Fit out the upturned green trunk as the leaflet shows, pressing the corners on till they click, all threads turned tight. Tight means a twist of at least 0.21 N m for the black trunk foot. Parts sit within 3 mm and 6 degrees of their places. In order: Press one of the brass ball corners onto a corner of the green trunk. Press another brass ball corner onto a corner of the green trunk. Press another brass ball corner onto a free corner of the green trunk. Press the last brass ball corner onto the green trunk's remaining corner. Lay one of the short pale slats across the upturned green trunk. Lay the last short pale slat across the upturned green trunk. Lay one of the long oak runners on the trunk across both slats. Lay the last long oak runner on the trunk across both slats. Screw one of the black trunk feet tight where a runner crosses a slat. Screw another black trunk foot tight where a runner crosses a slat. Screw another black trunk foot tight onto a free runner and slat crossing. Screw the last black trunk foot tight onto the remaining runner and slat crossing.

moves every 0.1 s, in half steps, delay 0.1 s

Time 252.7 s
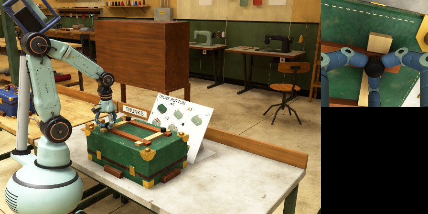C518 R430646624500600500461500592021t500481631i516510632m483509632e368538585

R502500501500610500500t500517488i478486480m525487479
R502500501500610500500t500516489i479487481m524488480
R502500501500608500500t500515490i480487483m523488482
R502500501500610500500m522489482
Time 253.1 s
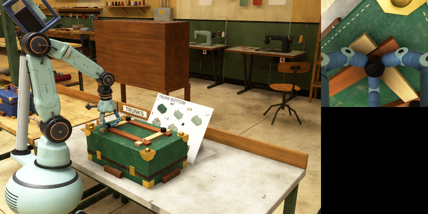C518 R430646624500600500552500585021t500481631i516510632m483509632e369538585

R502500501500608500500m522489483
R502500501500610500500t500514491i481488484
R502500501500610500500m521490484
R502500501500610500500
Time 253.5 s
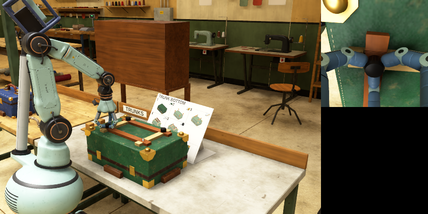C518 R430646624500600500598500519021t500481632i516510632m483509632e369538585

R502500501500610500500
R502500501499610498500
R502500501499610498500
R502500501500610500500
